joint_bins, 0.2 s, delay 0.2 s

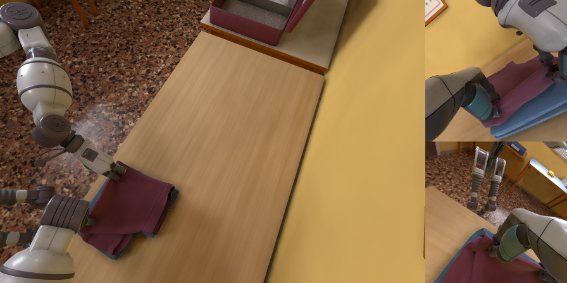R joints 114 45 -92 117 108 -80 -78, 541 -100 895, 18 -11 -98, -82 53 -21, 3, tips 26 39 155, 30 63 155, 9 62 155. L joints 106 53 -92 130 33 -55 61, 636 41 896, 19 -12 -97, -82 52 -22, 3, tips 18 -39 154, 30 -63 155, 3 -62 155. Torso joints 405. Base. Camera 926 -213 1699, 11 39 -91, 99 -15 5

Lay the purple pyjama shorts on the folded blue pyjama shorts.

129 127 127 133 121 130 137 0 128 128 128 128 128 128 128 128 128 124 132 129 131 119 133 128 0 128 128 128 128 128 128 128 128 128 128 128 128 128
